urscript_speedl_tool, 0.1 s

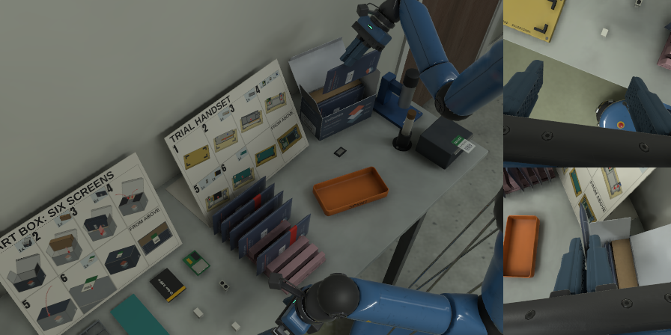R 267 1085 1214, -61 74 -30, -52 -8 85, 8. L 58 1160 490, -45 88 16, 56 14 82, 94. Base. Camera 1390, 0 79 61, 100 0 0

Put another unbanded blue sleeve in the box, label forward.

speedl(in_tool([-0.009, 0.003, 0.000, 0.00, 0.00, 0.00]), a=5) # right
rq_move(239) # right
speedl(in_tool([0.000, 0.000, 0.000, 0.00, 0.00, 0.00]), a=5) # left
rq_move(0) # left
set_base([0.000, 0.000, 0.00])
